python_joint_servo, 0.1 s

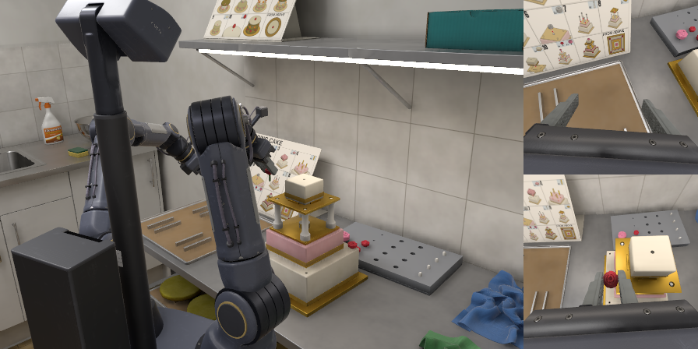R joints -80 34 -50 88 -26 55 59, 499 -5 338, 63 -17 -76, -26 -97 0, 22. L joints 10 39 -10 62 27 56 -74, 670 311 205, 49 -42 -77, -65 -76 0, 100. Torso joints 531. Base. Camera -573 -590 749, 82 47 -33, 48 -87 -3
right.servo_j([-1.400, 0.585, -0.875, 1.537, -0.452, 0.960, 1.032])
right.gripper.move(0.022)
left.servo_j([0.177, 0.684, -0.182, 1.077, 0.473, 0.970, -1.287])
left.gripper.move(0.100)
torso.move(0.531)
base.move(0.000, 0.000, 0.000)

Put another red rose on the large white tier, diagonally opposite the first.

right.servo_j([-1.478, 0.666, -0.892, 1.628, -0.445, 0.929, 1.213])
right.gripper.move(0.018)
